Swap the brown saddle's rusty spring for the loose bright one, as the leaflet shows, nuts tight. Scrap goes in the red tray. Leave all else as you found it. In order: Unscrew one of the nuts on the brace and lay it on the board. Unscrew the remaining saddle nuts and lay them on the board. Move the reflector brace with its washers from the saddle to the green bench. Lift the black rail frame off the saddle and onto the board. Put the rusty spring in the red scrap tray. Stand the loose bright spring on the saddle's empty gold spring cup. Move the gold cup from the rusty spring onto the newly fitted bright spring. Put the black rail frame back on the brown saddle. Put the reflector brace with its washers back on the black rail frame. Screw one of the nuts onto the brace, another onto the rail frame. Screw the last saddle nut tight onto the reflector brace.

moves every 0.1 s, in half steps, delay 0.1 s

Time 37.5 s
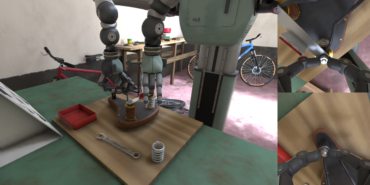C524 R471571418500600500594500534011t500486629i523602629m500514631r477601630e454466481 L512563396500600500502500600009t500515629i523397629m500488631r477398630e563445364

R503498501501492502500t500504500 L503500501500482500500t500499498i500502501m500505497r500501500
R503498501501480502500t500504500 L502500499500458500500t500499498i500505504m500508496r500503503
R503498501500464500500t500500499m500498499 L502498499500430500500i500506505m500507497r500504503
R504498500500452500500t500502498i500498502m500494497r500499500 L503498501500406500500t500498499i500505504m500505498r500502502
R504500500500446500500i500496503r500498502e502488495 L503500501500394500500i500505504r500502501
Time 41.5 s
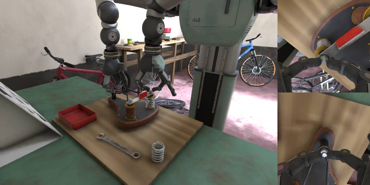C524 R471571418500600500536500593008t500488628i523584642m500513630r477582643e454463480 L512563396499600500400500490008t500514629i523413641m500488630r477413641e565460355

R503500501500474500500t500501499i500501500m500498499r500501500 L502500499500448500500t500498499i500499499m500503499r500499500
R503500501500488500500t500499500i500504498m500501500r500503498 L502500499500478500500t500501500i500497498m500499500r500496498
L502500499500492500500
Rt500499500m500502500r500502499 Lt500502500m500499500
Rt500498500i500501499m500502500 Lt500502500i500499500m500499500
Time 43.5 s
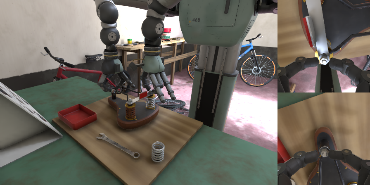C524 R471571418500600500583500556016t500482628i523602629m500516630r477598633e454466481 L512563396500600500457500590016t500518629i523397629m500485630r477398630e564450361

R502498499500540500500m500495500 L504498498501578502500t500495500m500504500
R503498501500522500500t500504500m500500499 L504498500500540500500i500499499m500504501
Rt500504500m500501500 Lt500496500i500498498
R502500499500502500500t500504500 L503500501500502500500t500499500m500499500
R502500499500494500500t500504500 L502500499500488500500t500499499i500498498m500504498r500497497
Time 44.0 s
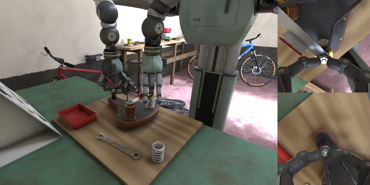C524 R471571418500600500594500533011t500487629i523603629m500515631r477598633e454466481 L512563396500600500503500600009t500514629i523400632m500488631r477402633e563445364

R504498500500484500500t500504500 L503500501500468500500t500497497i500501501m500508495r500499499
R503498501501470502500t500499499m500499499 L503500501500438500500t500495497i500504503m500511494r500503502
R503500501501454502500t500501498i500498502m500495498r500504497 L503498501500412500500t500497498i500505504m500506497r500504503
R504500500500446500500i500495504m500494497r500502499 L503498501500396500500i500505504m500507496
R503498501500446500500t500502498i500494505r500499500e502492495 L502500499500392500500t500496498i500506504r500501500
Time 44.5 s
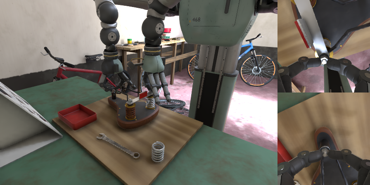C524 R471571418500600500582500557009t500488629i523602629m500515630r477599633e454466480 L512563396500600500452500588008t500514629i523404635m500489630r477408638e564449361

R503498501500446500500 L502500499499394498500t500495497m500509495
R503498501500446500500i500494504m500496498r500498502 L502500499499392498500t500494497m500510495r500499500e499528489
R503500501500446500500t500503498i500494504m500495498 L502500499499392498500i500505503r500499499
R503500501501446502500t500504498i500493505m500494498r500501499 L502500499499392498500i500507504
R503500501503450501500i500494504m500494497r500499500e502490490 L502500499500400500500r500501500
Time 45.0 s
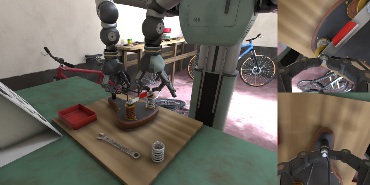C524 R471571418500600500543500590008t500488629i523593636m500514630r477594636e454464480 L512563396500600500400500506007t500514628i523411640m500489630r477411640e565457356

R501500502502456499500i500495503 L501500497500412500500t500495498i500505503m500509496r500503502
R501500502500470500500t500502499i500499500m500497499r500501499 L501500497500438500500t500498499i500499500m500504498r500501501
R501500502500486500500t500499500i500504498m500501500r500504497 L501500497500472500500t500501500i500496498m500501500r500499500
R501500502500512500500 L504500498500522500500m500499500
R501500502500538500500t500501500i500503498m500501500 L504500498500574500500m500501500
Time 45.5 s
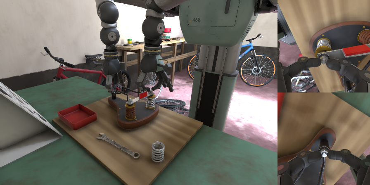C524 R471571418500600500517500599009t500487629i523591638m500514630r477590639e454463479 L512563396500600500412500453008t500514628i523414642m500488630r477411640e565463354

R502498499500552500500t500500499 L502500499500604500500m500500499e495466516
R503498501498554501500t500499500m500501500 L503500501499612503500t500502500m500499500r500500499
R503498501498556501500t500498500m500501500 L503498501499614503500t500503500m500498500
R503498501500554500500 L503498501501610502500
R504498498500554500500e501502493 L503500501501610502500r500499499
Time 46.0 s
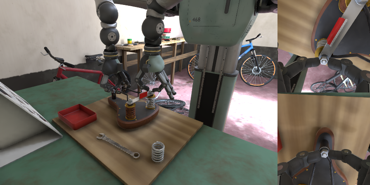C524 R471571418500600500561500579011t500486628i523592637m500515630r477591639e454465481 L512563396500600500411500546013t500516628i523412641m500486630r477414642e564455357

R504498498500554500500t500500501i500510492m500500501r500510492 L504500500501610502500t500499500i500490493r500491494
R504496500500554500500t500504501r500511491 L504498500500610500500t500495500i500485488m500504500r500482486
R503498501500554500500 L504498500500610500500m500505500
R501498502500540500500t500505500 L503498501501580502500i500492493r500488490e497474521
R503498501500522500500t500500499i500501499m500497499 L503498501501538502500t500500499m500502499
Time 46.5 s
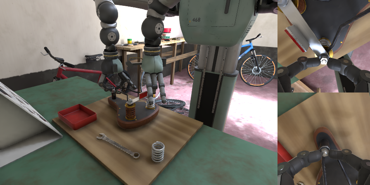C524 R471571418500600500591500540010t500488629i523601630m500516631r477599633e454466481 L512563396500600500492500600010t500515629i523400631m500487631r477403634e564447363

R504500500500508500500t500501498i500498502m500494497r500501499 L504500500500512500500t500498498i500503502m500505496r500497498
Ri500497503r500499501 Li500505504r500500499
R502498499501494502500t500502498i500496503r500498501 L502500499500488500500t500497499i500505504m500506497r500501501
R502498499501484502500i500495504r500498501 L503498501500468500500i500503503r500503502
R502498499500470500500i500494504m500495498r500499501 L503498501500438500500i500504503r500506505
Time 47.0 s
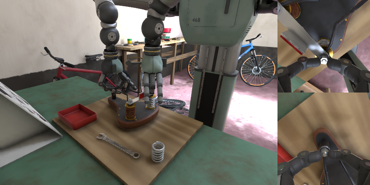C524 R471571418500600501593500538008t500488628i523599632m500514630r477597634e454466481 L512563396500600500495500600009t500515628i523402633m500488630r477401633e564445364

R502498499500456500500t500503499m500494498r500495504e501490497 L500500500500410500500t500496499i500505504m500507497r500505504
R503498501500448500500t500503498i500495503m500494497r500493505 L502500499500398500500t500496498i500507505r500506504
R503498501500446500500t500504498i500496503m500493497r500495503 L502500499499394498500t500497499i500507504m500506497
R503500501500446500500m500492496r500496502 L503500501499392498500i500505504m500504498r500502501
R503500501500446500500t500505497i500496503m500491495r500495503 L503500501499392498500i500502501r500502501
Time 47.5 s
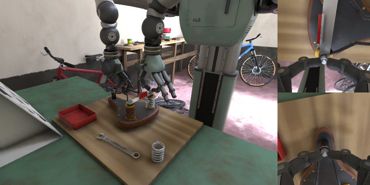C524 R471571418500600500568500573008t500488628i523592637m500514630r477591638e454465480 L512563396500600500421500562008t500514628i523410639m500489630r477409638e564452359

R503500501501446502500t500506497i500495503m500490495r500493504 L502500499500390500500
R501500502501448502500i500494504r500493504e503490492 L502502499500394500500e499528489
R501500502500452500500i500494504r500493504 L502502499499400498500t500498499i500498499r500499500
R501500502500456500500t500505497i500495503m500491495r500494503 L502502499499410498500
R501500502500470500500t500502499i500499500m500496498r500499500 L502502499500438500500t500499500i500499500m500502500r500500499
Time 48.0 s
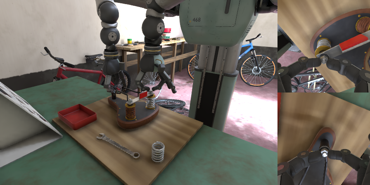C524 R471571418500600500526500596008t500488629i523585641m500514630r477583643e454463480 L512563396500600500405500470008t500514628i523410639m500488630r477409639e565460355

R501500502500484500500t500499500i500503498m500501500r500504498 L502502499500468500500t500501500i500502501m500500501r500502500
Lm500499500r500501500
Rt500499500
Rt500498500m500502500 L502500499500500500500t500502500m500498500
Rt500497500m500503500 Lt500503500m500497500
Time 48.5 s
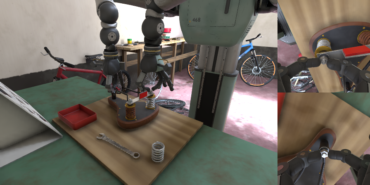C524 R471571418500600500516500599010t500487629i523587640m500514630r477585641e454463480 L512563396500600500413500450010t500514628i523412640m500487630r477410639e565463354

Rt500492500i500503498m500506500r500503498 Lt500506500i500497498m500493500r500498499
Ri500509494m500505500r500510494 Li500492494m500493501r500493495
Ri500512492m500503500r500513491 Lt500504501i500490493m500495501r500491494
Ri500511492r500512491 Li500490493m500498501r500491493
R503498501501508502500i500507495r500506495 L503498501500518500500t500502501i500492494r500493495
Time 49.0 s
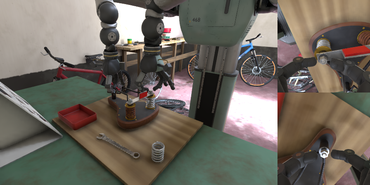C524 R471571418500600500516500599022t500480628i523596634m500520630r477596635e454463480 L512563396500600500413500450022t500520628i523404634m500480630r477403634e565463354

R502498499501530502500i500504496r500507494 L504498500500560500500
R504498498500548500500t500504501i500503498m500498501r500506495 L504498500501596502500t500496500m500503500r500497497
R503496501500554500500m500495500 L504498500501610502500t500499500m500501500r500499499
R503496501500556500500t500500501m500499500e499502498 L503498501501612502500t500497499i500501501m500504498r500501501e496466518
R503498501500556500500t500502499i500498501m500496498r500499500 L503498501499610503500t500499500i500499499m500502500r500499499
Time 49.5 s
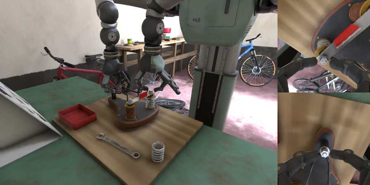C524 R471571418500600500549500587018t500482629i523603629m500517631r477602630e454464480 L512563396500600500402500520020t500519629i523398630m500481631r477398629e565458356

R503498501498554501500t500501500i500499500m500498500r500500499 L504498500499610503500t500500499m500502500
R503498501498554501500t500501499m500497499r500500499 L504500500501612502500t500498499i500502502m500505498r500502502
R503498501500556500500t500499500i500502499m500500501r500502498 L502500499501612502500t500499500i500499500m500502500r500499500
R502498499500556500500t500503500m500498501 L503498501501612502500t500496501m500504501
R504498498500548500500t500504500m500496501r500501500e500502496 L504498500500596500500m500503502
